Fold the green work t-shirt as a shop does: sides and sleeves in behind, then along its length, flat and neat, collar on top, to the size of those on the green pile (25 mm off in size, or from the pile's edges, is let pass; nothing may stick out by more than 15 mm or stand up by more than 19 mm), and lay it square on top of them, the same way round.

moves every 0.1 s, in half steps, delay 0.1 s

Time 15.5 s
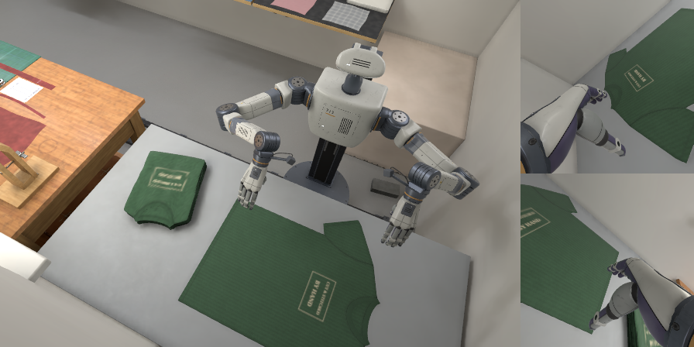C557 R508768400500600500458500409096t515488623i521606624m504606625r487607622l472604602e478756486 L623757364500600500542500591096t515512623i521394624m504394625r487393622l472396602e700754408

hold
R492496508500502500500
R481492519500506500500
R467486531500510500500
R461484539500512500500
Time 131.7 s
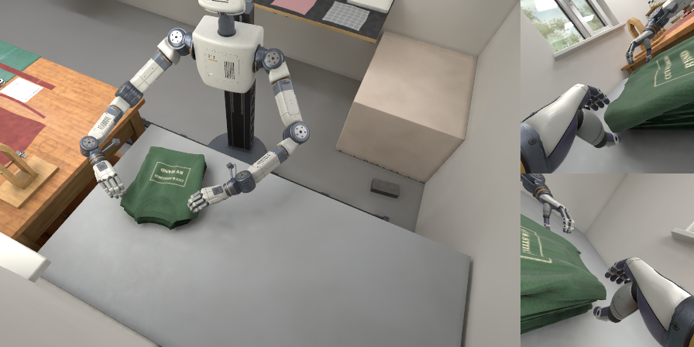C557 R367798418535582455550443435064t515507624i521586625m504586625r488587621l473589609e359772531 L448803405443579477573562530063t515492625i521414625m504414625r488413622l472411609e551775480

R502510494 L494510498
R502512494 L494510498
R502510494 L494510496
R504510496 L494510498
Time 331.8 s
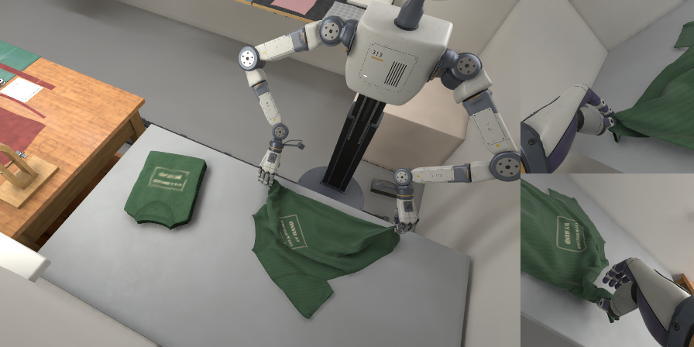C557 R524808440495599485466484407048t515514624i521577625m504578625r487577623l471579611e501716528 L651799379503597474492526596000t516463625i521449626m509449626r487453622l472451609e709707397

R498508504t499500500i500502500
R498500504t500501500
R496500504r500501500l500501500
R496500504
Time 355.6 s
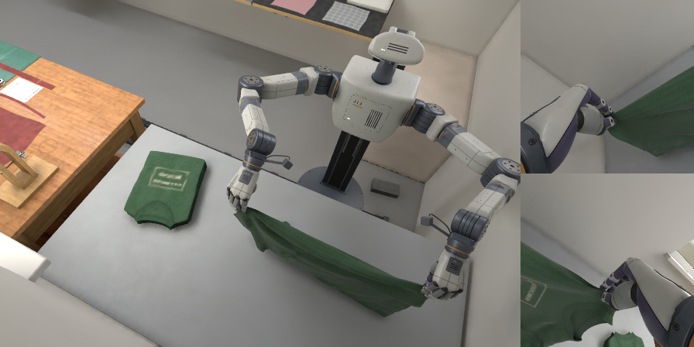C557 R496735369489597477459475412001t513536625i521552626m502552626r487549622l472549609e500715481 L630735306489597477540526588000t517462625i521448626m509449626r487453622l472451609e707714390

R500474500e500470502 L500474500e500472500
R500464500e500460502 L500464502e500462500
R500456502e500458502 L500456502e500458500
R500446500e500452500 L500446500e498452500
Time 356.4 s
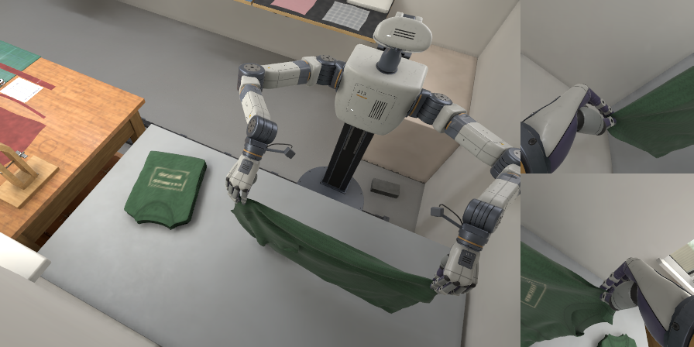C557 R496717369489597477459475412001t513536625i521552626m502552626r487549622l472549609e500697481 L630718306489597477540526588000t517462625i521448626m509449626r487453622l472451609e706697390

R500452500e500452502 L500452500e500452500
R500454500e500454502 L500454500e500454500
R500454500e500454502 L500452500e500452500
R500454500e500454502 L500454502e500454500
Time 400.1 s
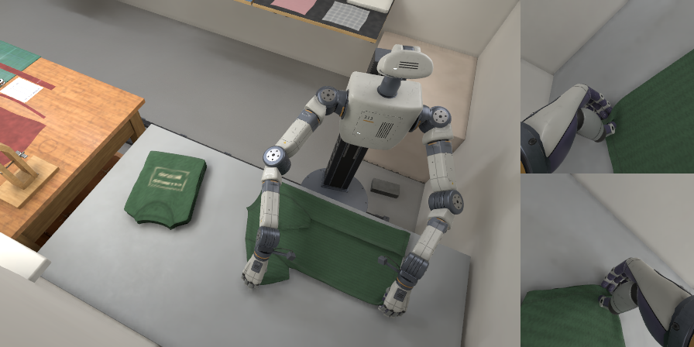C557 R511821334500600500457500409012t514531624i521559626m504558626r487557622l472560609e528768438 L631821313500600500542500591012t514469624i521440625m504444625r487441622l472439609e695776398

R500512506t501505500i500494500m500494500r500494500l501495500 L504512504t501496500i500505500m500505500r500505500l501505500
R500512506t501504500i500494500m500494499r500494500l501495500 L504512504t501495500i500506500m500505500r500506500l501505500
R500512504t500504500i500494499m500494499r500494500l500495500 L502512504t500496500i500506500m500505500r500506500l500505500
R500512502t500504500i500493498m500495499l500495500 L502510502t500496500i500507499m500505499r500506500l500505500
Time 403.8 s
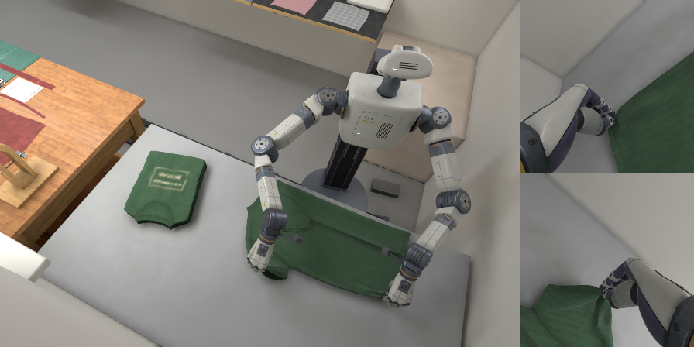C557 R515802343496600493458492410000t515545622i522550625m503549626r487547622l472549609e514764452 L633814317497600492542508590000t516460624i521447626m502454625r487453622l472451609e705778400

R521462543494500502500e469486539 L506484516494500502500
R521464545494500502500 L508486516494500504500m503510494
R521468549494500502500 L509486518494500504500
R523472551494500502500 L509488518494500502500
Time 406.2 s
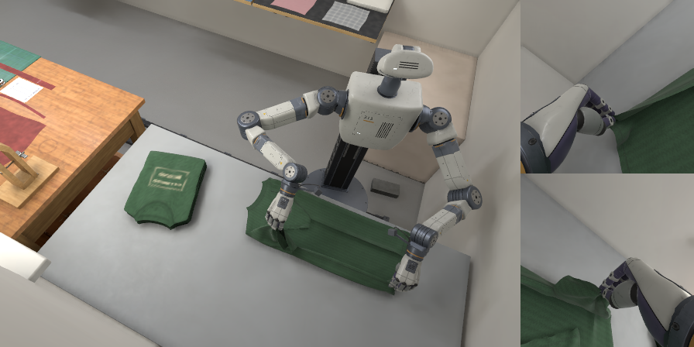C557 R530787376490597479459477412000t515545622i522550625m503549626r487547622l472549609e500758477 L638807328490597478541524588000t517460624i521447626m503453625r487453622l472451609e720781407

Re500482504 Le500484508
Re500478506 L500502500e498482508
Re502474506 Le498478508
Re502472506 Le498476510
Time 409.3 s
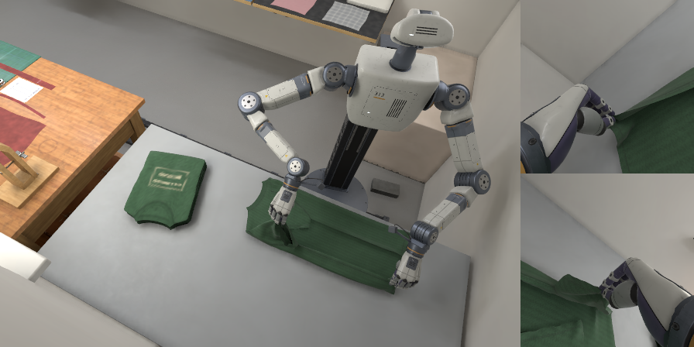C557 R534787383488596474459472413000t515545622i522550625m503549626r487547622l472549609e501738485 L639807330489596475541527587000t517460624i521447627m503453625r487453622l472451609e720763415

R517506540496500502500 L506500514494500502500
R517508542496500502500 L506502516494500504500
R521510541494500502500 L506504514494500504500
R519512541494500502500 L506506514496500502500
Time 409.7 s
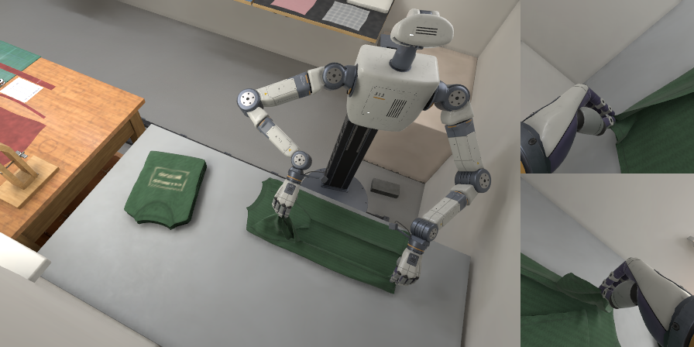C557 R538788391487595471460468414000t515545622i522550625m503549626r487547622l472549609e500738490 L641807333486595471540532586000t517460624i521447627m503453625r487453622l472451609e723765419

R519514541494500502500 L506504514494500502500
R519516539496500502500 L506506514494500502500
R519520541496500502500 L506508514494500502500
R517520540494500504500 L506508514494500502500
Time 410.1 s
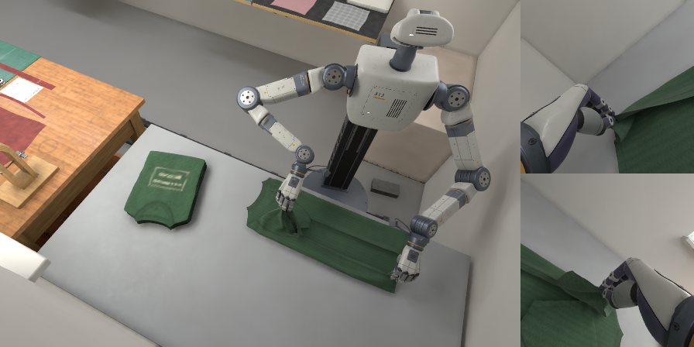C557 R542791399485594468460465415000t515545622i522550625m503549626r487547622l472549609e500739494 L642808335485593468540536585000t517460624i521447627m503453625r487453622l472451609e725767422

R517522536494500504500 L506508512494500504500
R517524534494500502500e500506510 L506510512494500504500
R515526530494500502500 L504510510494500502500
R513524528494500502500 L504510510494500502500
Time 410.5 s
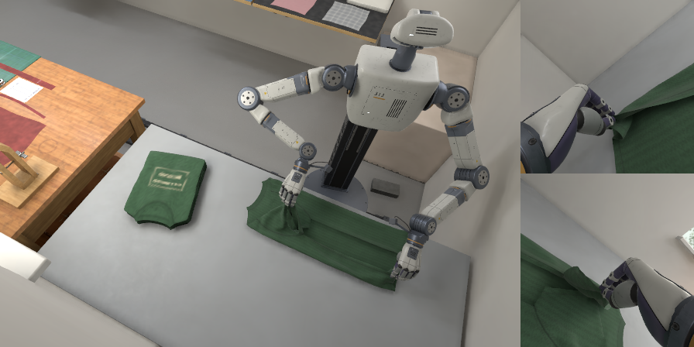C557 R545796406483592463461460417000t515545622i522550625m503549626r487547622l472549609e500741496 L643810338483592464539540583000t517460624i521447627m503453625r487453622l472451609e726770426

R513524526496500502500 L504508508494500502500
R511524524496500502500 L504510508494500502500
R509524520496500502500 L502510508496500502500
R507524518496500502500 L502510506496500502500
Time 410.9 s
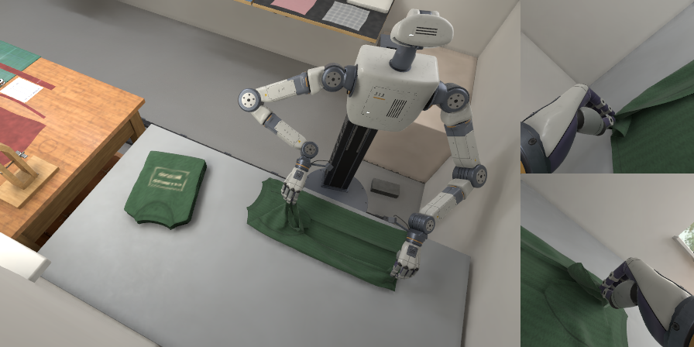C557 R547801411482590461462457418000t515545622i522550625m503549626r487547622l472549609e501743498 L644812339481590461538544581000t517460624i521447627m503453625r487453622l472451609e727772430

R506522514494500502500 L502508504496500502500
R506520512 L502508504496500502500
R504512508 L502504502
hold
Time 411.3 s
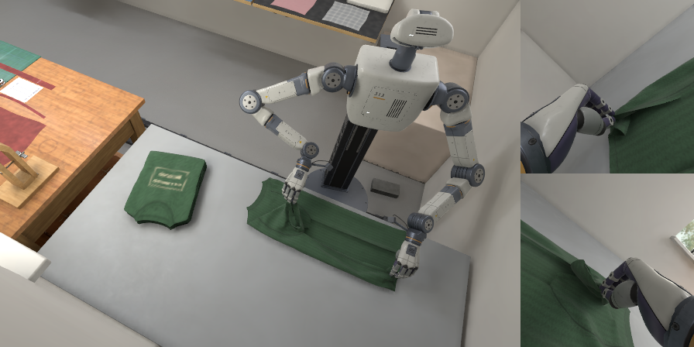C557 R548805413481589458462454420000t515545622i522550625m503549626r487547622l472549609e502746499 L644813340480589458538546580000t517459624i521446627m503453625r487453622l472451609e727774432

hold
hold
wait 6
R500502502498496500500 L500502504
R500506506498490502500 L502502506498500500500
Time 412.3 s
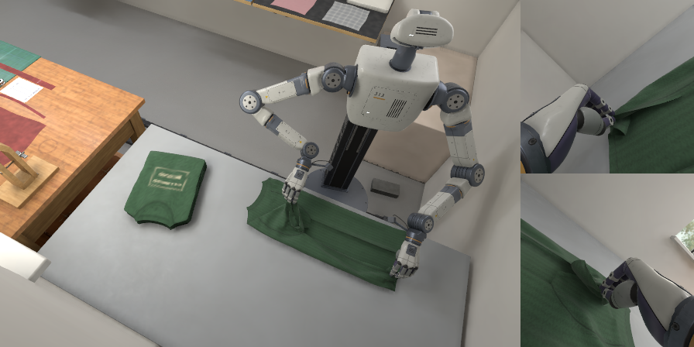C557 R548805413481589458463454419000t515545622i522550625m503549626r487547622l472549609e502745500 L644813340480589458538546580000t517459624i521446627m503453625r487453622l472451609e727774432

R498508510496486502500 L504502508
R498508512496484500500 L504500508496500502500
R498510512496482500500 L504502508
R500510514496480500500 L504504510496498502500
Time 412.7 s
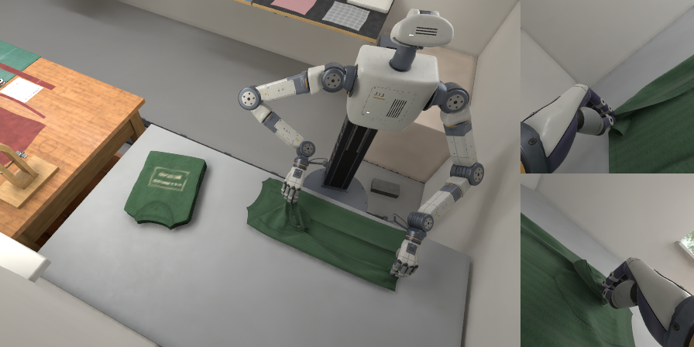C557 R548807415485587454472452417000t515545622i522550625m503549626r487547622l472549609e501742503 L645814342480588457538548579000t517459624i521446627m503453625r487453622l472451609e728775434

R500510514496480500500 L506504510496498502500e506504514
R498512514496480500500 L504504512496500502500e506504514
R498512514496478500500 L506504510496500502500
R498512514496478500500 L506504510496500502500
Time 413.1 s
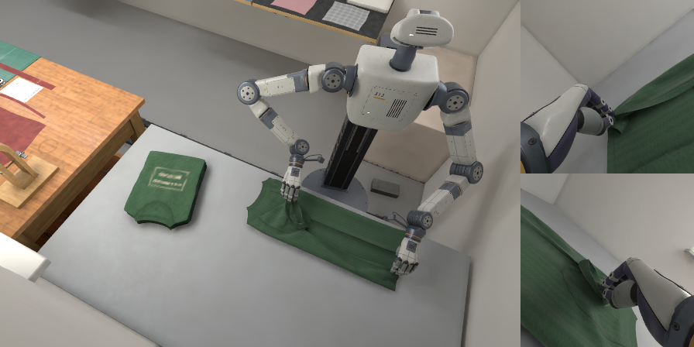C557 R548809418492586450485449415000t515545622i522550625m503550626r487547622l472549609e499737507 L646814344479586454536551578000t517459624i521446627m503453625r487453622l472451609e729777438

R498512514496478500500 L506504512496500502500
R498512514496480502500t506533480 L504502510
R498510512496482502500 L504504510496500502500
R498508510496484500500 L504504508
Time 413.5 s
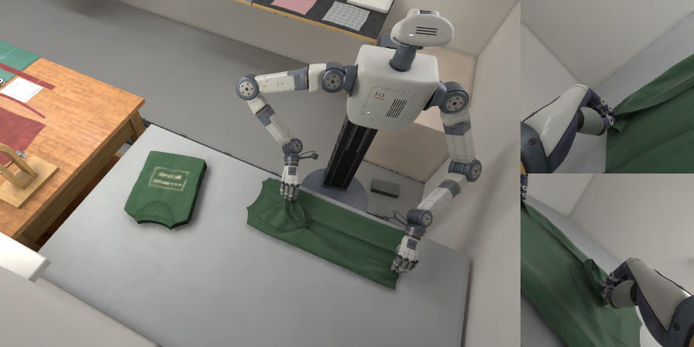C557 R548811421498585447497447415000t515545622i522550625m503550626r487547622l472549609e499734509 L647815346478585452536553577000t517459624i521446627m503453625r487453622l472451609e730778441

R498506510498486500500 L504504508
R498506508498488500500 L504500504498500500500
R500504504
R500502502500496500500 L500500502
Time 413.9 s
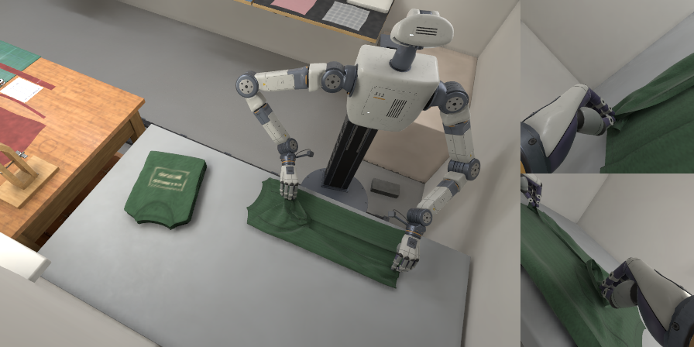C557 R548812422502584445504445416000t515545622i522550625m503550626r487547622l472549609e498732511 L648815347477584451536554576000t517459624i521446627m503453625r487453622l472451609e730779443

hold
hold
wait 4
R500502500498496500500 L500502500498500502500
R502506502496492498500 L500504502
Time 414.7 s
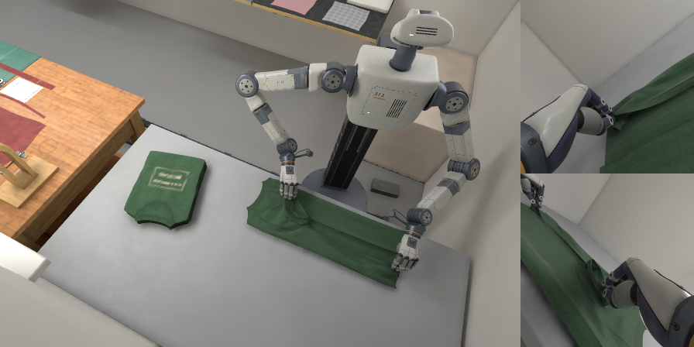C557 R548812422503584446505445416000t515545622i522550625m503550626r487547622l472549609e498732511 L648815347477584451536554576000t517459624i521446627m503453625r487453622l472451609e730779443

R502508504494488498500 L502506504496500502500
R502510504492486498500 L502506502
R500512504492486498500 L502508502496500502500
R502512504494486498500 L500508502496500502500
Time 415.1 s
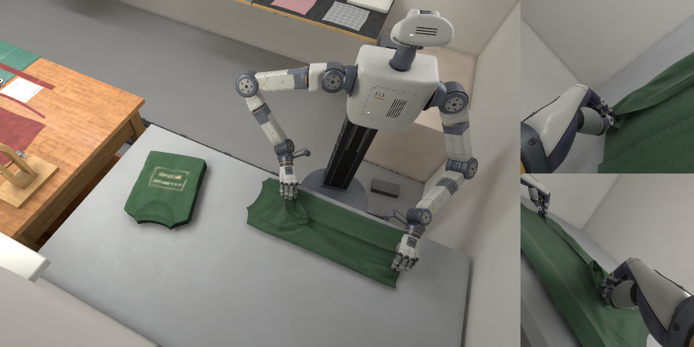C557 R549814423508581442511442420000t515545622i522550625m503550626r487547622l472549609e498732511 L648816347476583449535556575000t517459624i521446627m503453625r487453622l472451609e729781446

R502510504494488500500 L502506504496500502500
R502508504496490500500 L502502502496500502500
R502504504498494498500
L500502500
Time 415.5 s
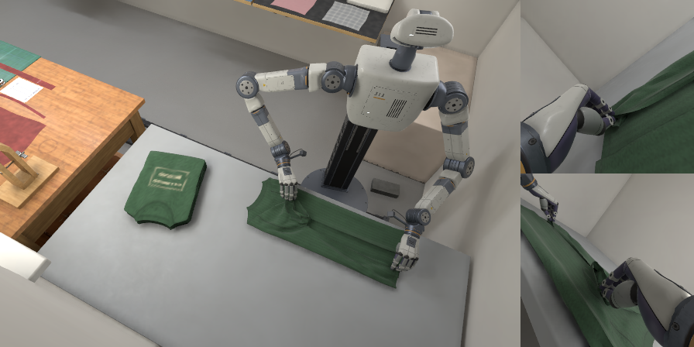C557 R549816423513579440517439423000t515545622i522550625m503550626r487547622l472549609e499733511 L648817348475581447534559573000t517459624i521446627m503453625r487453622l472451609e728783449

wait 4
Rt506532481
Rt505527485i497482491m502490494r500502500l499502500 L500498502t503467482i498523489m502507495r500498500l499497500
R500498504t502508495i498497497m501503497r500508500l499508501 L502498504t500487493i499504498m501494499r500489501l498491501
R498498506t501485501i499514500m500516500r499518500l499518501 L502498506t499510500i500490499m500486500r500484500l499481501
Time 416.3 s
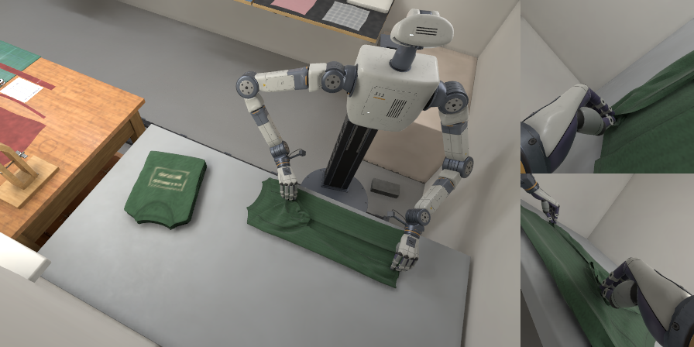C557 R549816424514579440517439423000t515545622i522550626m505550627r487548622l472550609e499733511 L648817348475581447534559573000t517459624i521446627m503453625r487452622l472450609e728783449

R498498508t500478503i501518500m499517499r500519500l500520500 L504498506t498517501i500487499m500482500r500483500l500483500
R498498508t501475503i499519500m499516499r501513500l501514499 L504498506t498521502i500482499m501483500r501490499l501490499
R500498508t500487502i500510500m500508500r501507500l501507499 L504498508t499512501i500491499m501489500r500492500l501493499
R500498508498500502500t500497500i499503500m500502500 L502498508t500504500
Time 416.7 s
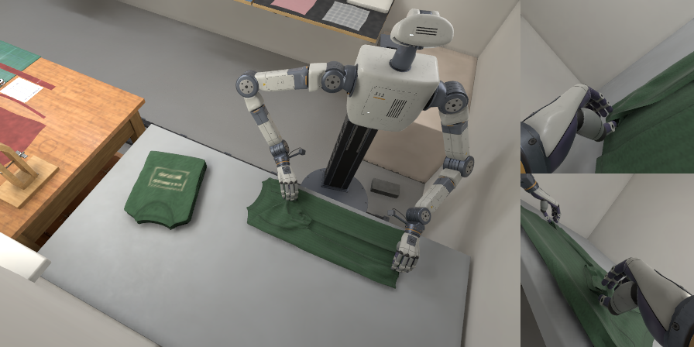C557 R549815425514579440517439423030t515524624i521569625m504569625r487567622l472570609e498732511 L649817349475581447534559573028t515475624i521430626m504433625r488434622l472432609e729782450

R500498508i500499500 L504498508i500502500m500499501r500497500
R498498508 L504498508t500499500
R498498506 L504498506
R500498506 L502498506
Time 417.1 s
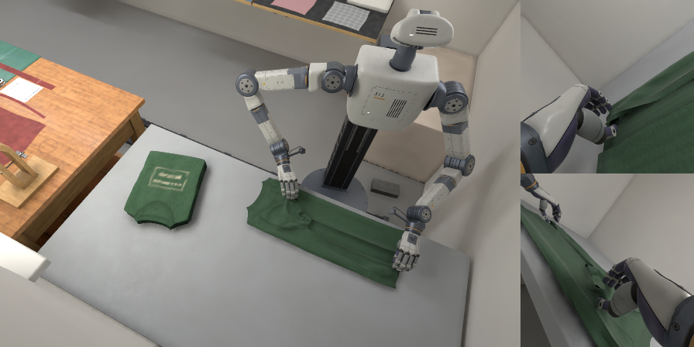C557 R549815427513579439518438423031t515524624i521570625m504569625r487569622l472572609e498731512 L650816351475581447534559573031t515476624i521430625m504430626r488430622l472428609e730782451

L502498504
R500500502
hold
hold
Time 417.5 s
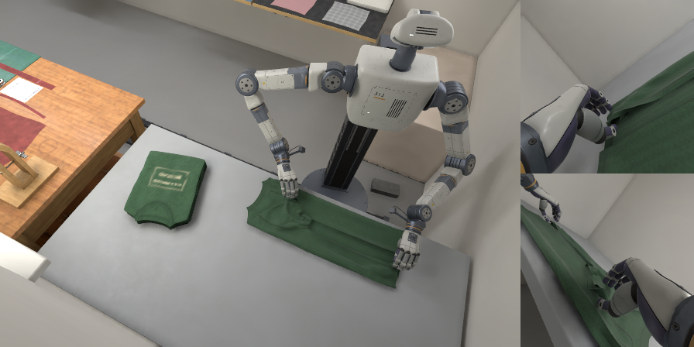C557 R549815428513579440518438423031t515524624i521570625m504569625r487569622l472572609e498731512 L650816351475581447534559573030t515476624i521431625m504431626r488430622l472428609e730782451

R500488504504498500500 L504488504502500498500
R500474508508498502500 L506474510506500496500
R498462510512500504500 L510460512508500496500
R500458512514500504500 L512454514510500496500
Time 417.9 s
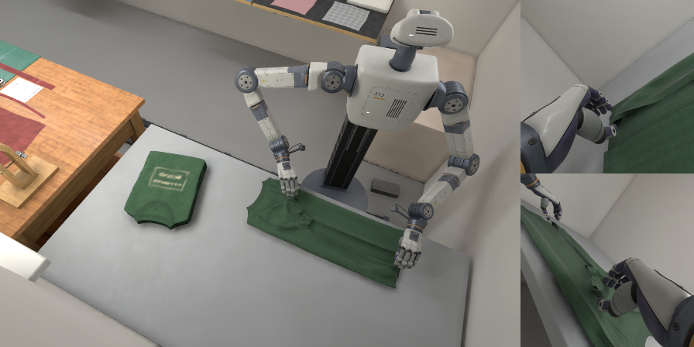C557 R549811429513582444519442421031t515524624i521570625m504569625r487569622l472572609e497725514 L651812353476583449535556575030t515476624i521431625m504431626r488430622l472428609e735778449

R500456512514500502500 L512452516512500494500e541454467
R500458512514500502500 L510454516512500494500e537454469
R500460510512500504500 L510458514510500496500e529462475
R500468510510500502500 L508466512508500496500
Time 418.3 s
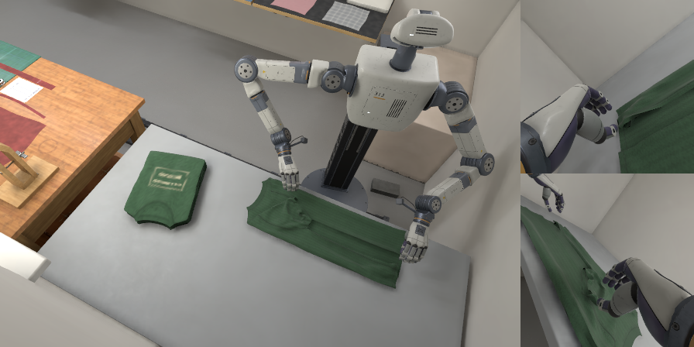C557 R549802432511587452520451415031t515524624i521570625m504569625r487569622l472572609e497715517 L654802356480587455537549579030t515476624i521431625m504431626r488430622l472428609e742770443

R500482506 L504480506
R500494502502500500500
L500500500
L500500500
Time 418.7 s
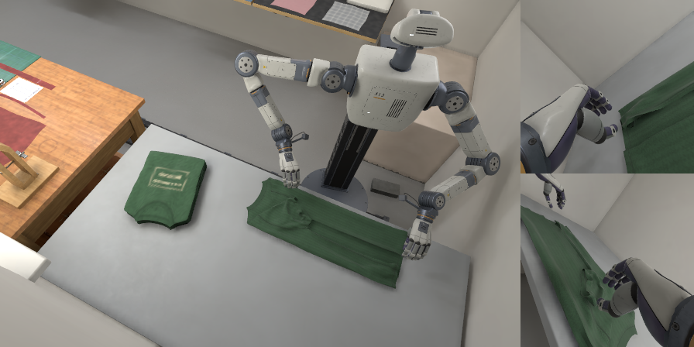C557 R549800433511588454520453414031t515524624i521570625m504569625r487569622l472572609e497712518 L654800357481588457538547580030t515476624i521431625m504431626r488430622l472428609e744768442

hold
R500492498502498500500t500499500i500501500m500501500r500502500l500501500 L500496500502498502500t500501500i500499500m500499500r500499500l500499500
R496478492504496502500 L498486498504496502500
R493466482504496502500 L494478498504492502500
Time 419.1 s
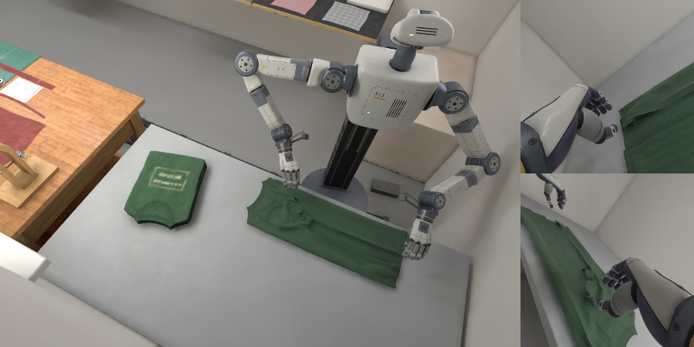C557 R548798432511589455521454414032t515523624i521570625m504570625r487571622l472572609e497710519 L654799357481589458536546581031t515476624i521430625m504430626r488430622l472428609e743768441

R495462474506496502500 L492474498506490500500
R497460468506496502500 L490472500506490500500
R499458462508494502500 L488468498508490500500
R499462458508494502500 L484470500508488502500
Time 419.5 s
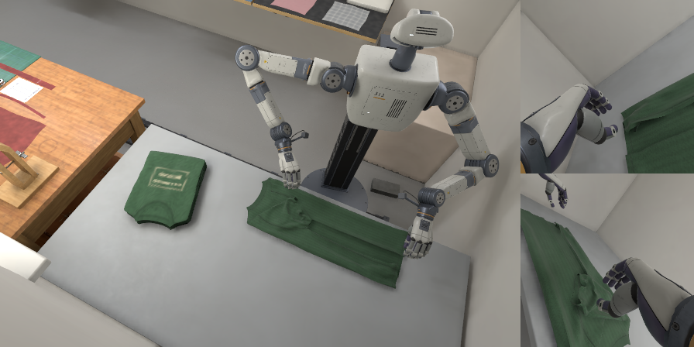C557 R548790426511591460525459412032t515523624i521571625m504570625r487571622l472573609e497707519 L653793357483591461530542585032t515477624i521430625m504430626r488429622l472427609e740769438

R501468456506494502500 L482472499508488502500
R501472458506494502500 L482476501506490502500
R503476460506494502500 L482478499506490500500
R503480462506496500500 L482482501506492500500
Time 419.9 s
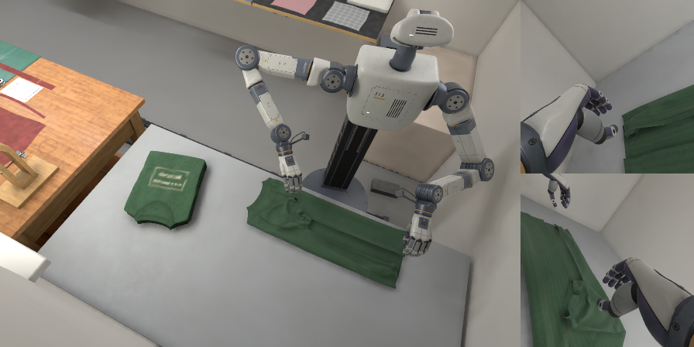C557 R548784418511593465529463412032t515523624i521571625m504570625r487571622l472573609e497708517 L649788357485592464523538589032t515477624i521430625m504430626r488429622l472427609e735771434

R503482462504496500500 L484482500506492500500
R503482462504496502500 L484484500506492502500
R503482458506496502500 L480482501506490502500
R503482454506494502500 L476482501506490502500
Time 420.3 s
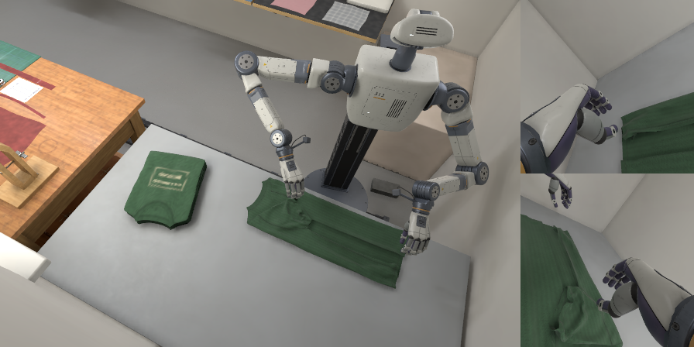C557 R548780410512594469531467411032t515523624i521571625m504570625r487571622l472573609e496716514 L646785357487594467517535592032t515477624i521430625m504430626r488429622l472427609e729772431

R506480446506492502500 L472478501506488500500e457502471
R508478436508492502500e511590450 L468476499508486500500
R510478426510492504500 L464476499510484502500
R510478422510490504500 L460476499512482502500
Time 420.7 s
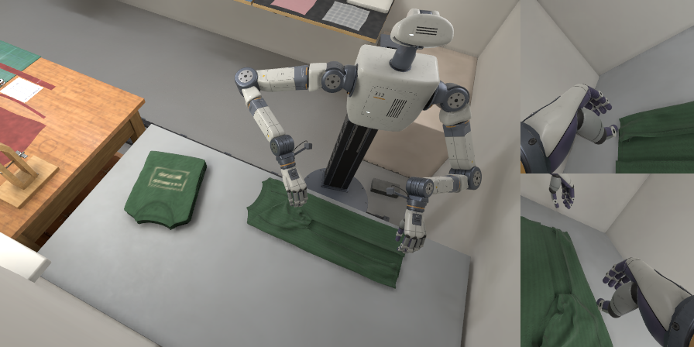C557 R550776397512596475537472411032t515523624i521571625m504570625r487571622l472573609e498734505 L639780358489595471508530595032t515477624i521430625m504430626r488429622l472427609e718773425

R512478420510490504500 L458476501512482502500
R512480420510490502500 L456476501512482502500
R514482420510492504500 L456478501510484502500
R514484422510492504500 L458478503510484502500
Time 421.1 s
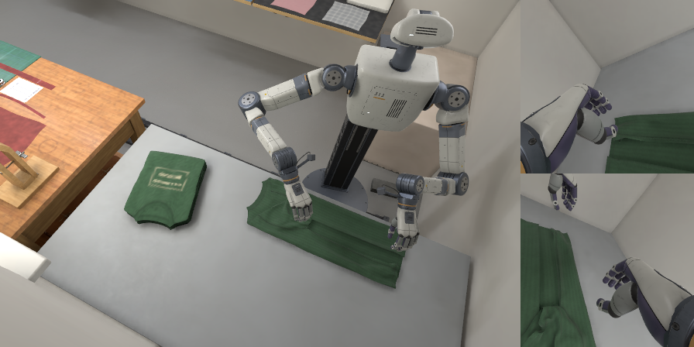C557 R552772381512598483544480412032t515523624i521571625m504570625r487571622l472573609e504745484 L631775358491597478495522598032t515477624i521430625m504430626r488429622l472427609e703773419

R514484422510492504500 L458480503510484502500
R514486422510492504500 L456482501510484502500
R516488424510492504500 L456484501510484502500
R516490426508492502500 L458484501510484502500
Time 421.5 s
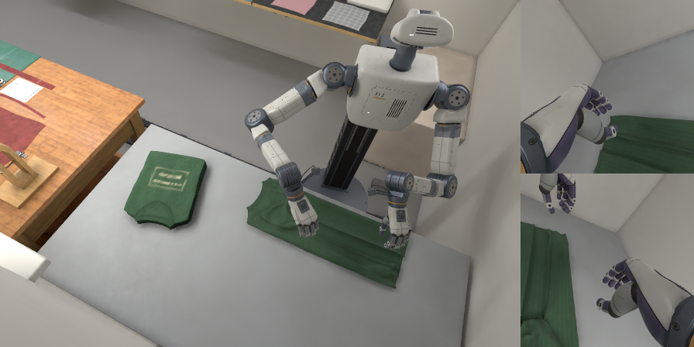C557 R555769365510599492549488414032t515523624i521571625m504570625r487571622l472573609e512747464 L622772359492598484483514598032t515477624i521430625m504430626r488429622l472427609e689771415

R514492428508492502500 L460484501510484502500
R514492430508492504500 L460486503510486502500e446478486
R514494434508492504500 L462488503510486502500
R514496440506494502500 L466490501508488502500
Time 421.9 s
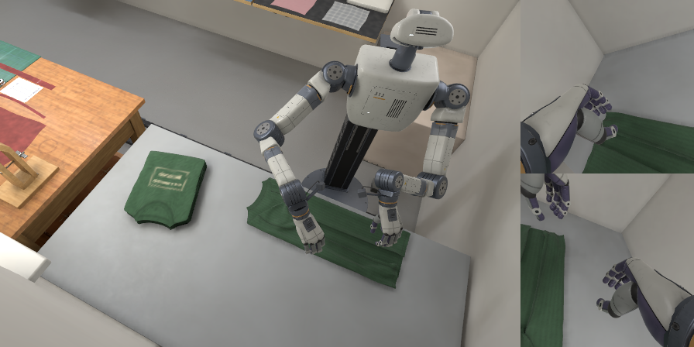C557 R558768351509600499555494416032t515523624i521571625m504570625r487571622l472573609e522743448 L614769360492599490473507596032t515477624i521430625m504430626r488429622l472427609e678766413

R514496442506494502500 L466490501508488502500
R513496448506494504500 L470492501506488502500e464478493
R513498452506494504500 L470494503506490502500e476470485
R513500458504496502500 L474496501506492500500e495458470
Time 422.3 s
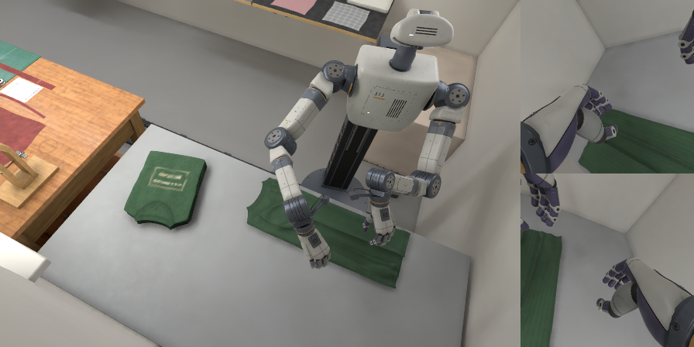C557 R560767341508600504559499419032t515523624i521571625m504570625r487571622l472573609e532737436 L607767360491599495465502594032t515477624i521430625m504430626r488429622l472427609e670762411

R513500464502498502500 L480498501506492500500e507452464
R507500480502498502500 Le509468476
hold
hold
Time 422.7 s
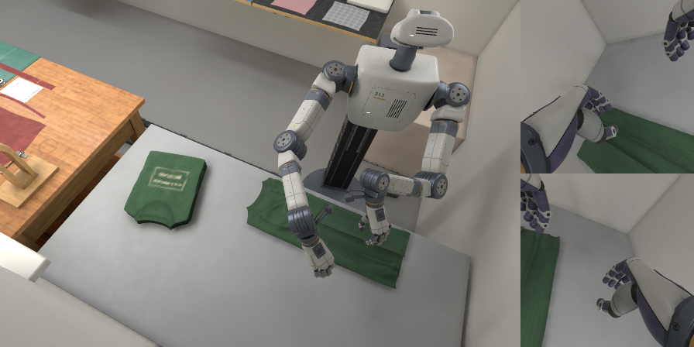C557 R562768336507600506560501420032t515523624i521571625m504570625r487571622l472573609e538733430 L605767360492600497462500592032t515477624i521430625m504430626r488429622l472427609e671755406

hold
hold
B498494500
B495482500
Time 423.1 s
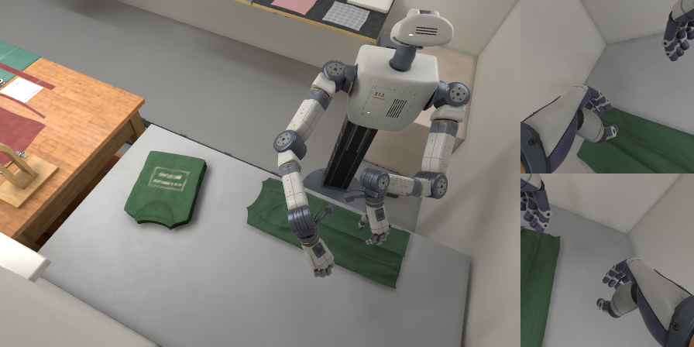C557 R562768336507600506560501420032t515523624i521571625m504570625r487571622l472573609e537734431 L604767360491600497462499592032t515477624i521430625m504430626r488429622l472427609e670755407

B492466500
R490500504 B490453499
B488446499
B488447499
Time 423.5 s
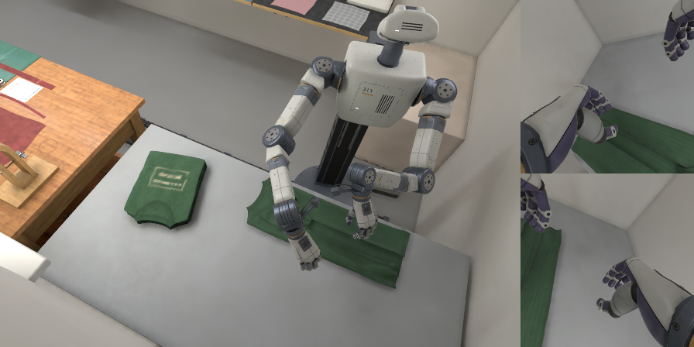C557 R545768344507600506560501420032t515523624i521571625m504570625r487571622l472573609e521734439 L587767368492600497462499593032t515477624i521430625m504430626r488429622l472427609e654756414

B489455499
B492468500
B497484500
B500497505
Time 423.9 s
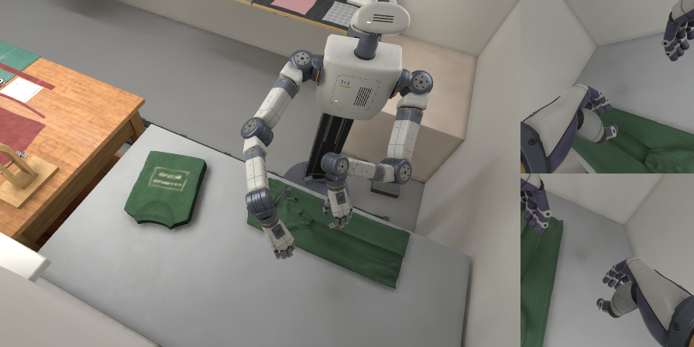C557 R530767351507600506560500420032t515523624i521571625m504570625r487571622l472573609e507734445 L573767376492600497462500593032t515477624i521430625m504430626r488429622l472427609e640755421

B500503516
B500502530
B500500543
B500499554
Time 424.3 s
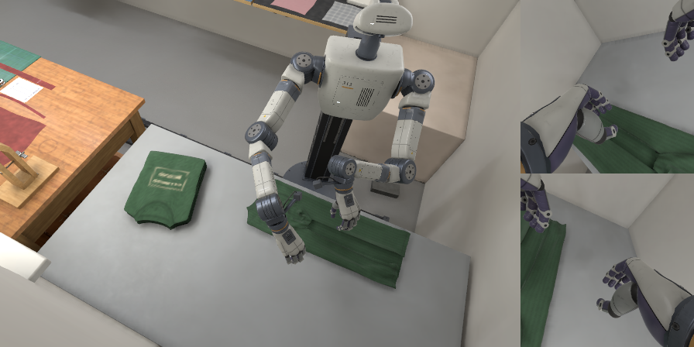C557 R545768345506600507566501425032t515523624i521571625m504570625r487571622l472573609e514734437 L586767372492600496455500589032t515477624i521430625m504430626r488429622l472427609e649755423

B500499564
B500499571
B500500576
B500500578
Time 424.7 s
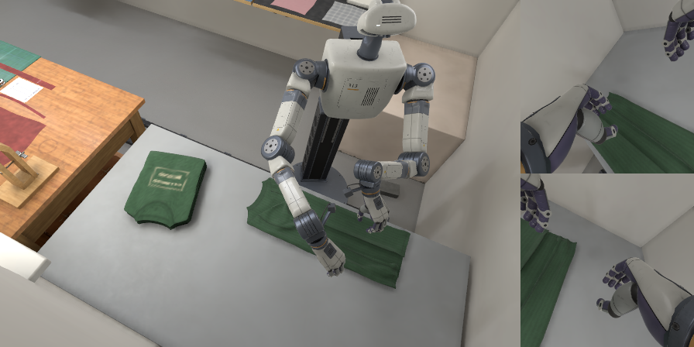C557 R581768335505600508579501439032t515523624i521571625m504570625r487571622l472573609e532734420 L616767370493600495438499579032t515477624i521430625m504430626r488429622l472427609e667756433

B500500578
B500500574
B500500570
B500500562
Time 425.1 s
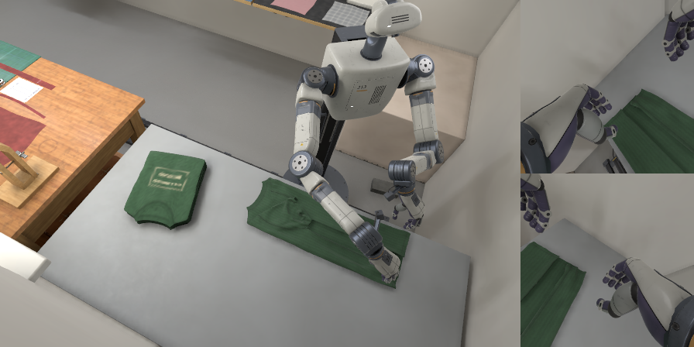C557 R622768334503600509591501458032t515523624i521571625m504570625r487571622l472573609e556733406 L648767376494600493423499563032t515477624i521430625m504430626r488429622l472427609e684756448

B500500552
B500500541
B500500528
B500500513
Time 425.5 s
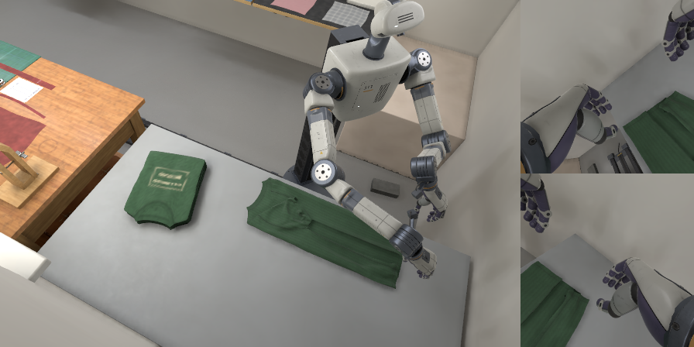C557 R646768337502600509595501470032t515523624i521571625m504570625r487571622l472573609e571733400 L666767382495600493415499553032t515477624i521430625m504430626r488429622l472427609e693756458

hold
hold
R498502500 L498502500 B500500500
R502510500e500510500 L500510500e500512500
